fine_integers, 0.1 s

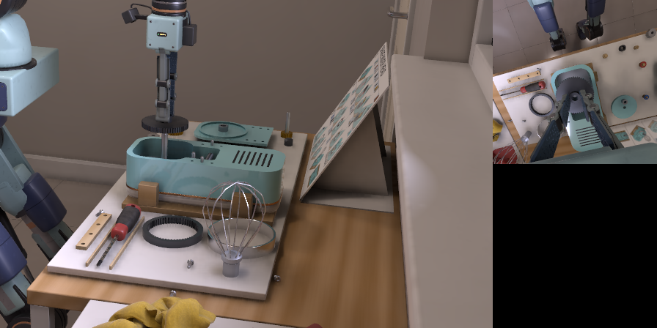R 395 -87 919, -1 0 -100, 4 100 0, 25. Base. Camera 687 -1519 1366, -8 93 -35, 99 11 6
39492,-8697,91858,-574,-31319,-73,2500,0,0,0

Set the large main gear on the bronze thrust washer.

39492,-8696,91570,-580,-31325,-87,1928,6,10,0
